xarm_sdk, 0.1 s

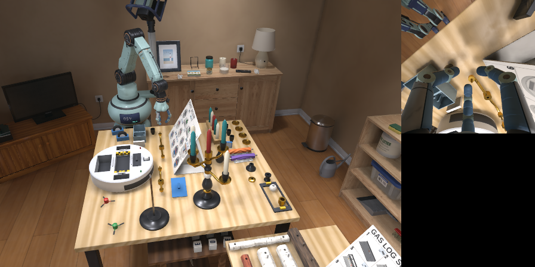R 374 224 102, 1 -1 -100, 90 44 0, 38, tips 0 -27 146, 24 13 147, -23 13 147. Base. Camera 2087 140 1080, -83 17 -53, 19 98 2
arm.set_servo_cartesian([374.0, 223.8, 101.6, 179.9, 0.7, 116.1])
arm.set_gripper_position(228)
arm.move_thumb(0.0, -27.3, 146.2)
arm.move_index(23.7, 13.4, 146.9)
arm.move_middle(-23.1, 13.2, 146.5)
base.move(0.0, 0.0, 0.0)

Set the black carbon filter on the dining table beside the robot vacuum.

arm.set_servo_cartesian([345.2, 271.0, 97.6, 180.4, 0.2, 119.6])
arm.set_gripper_position(230)
arm.move_index(23.9, 13.0, 146.8)
arm.move_middle(-23.2, 13.2, 146.5)
base.move(-0.3, 0.0, 0.0)
